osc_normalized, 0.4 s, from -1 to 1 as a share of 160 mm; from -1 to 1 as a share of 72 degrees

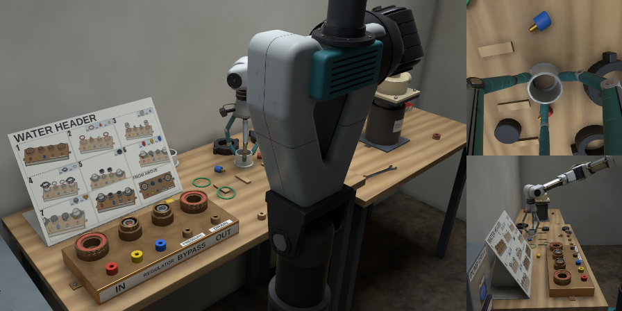R 608 -403 39, -1 0 -100, 77 -63 0, 51, tips 0 -30 199, 28 17 199, -28 17 199. Base. Camera -439 560 787, 67 -58 -47, -65 -76 1

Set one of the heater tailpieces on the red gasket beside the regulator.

[-0.030, 0.120, 0.388, 0.001, 0.000, 0.056, 0.59, 0.000, 0.000, 0.000, 0.000, 0.000, 0.000, 0.000, 0.000, 0.000, 0.000, 0.000, 0.000]
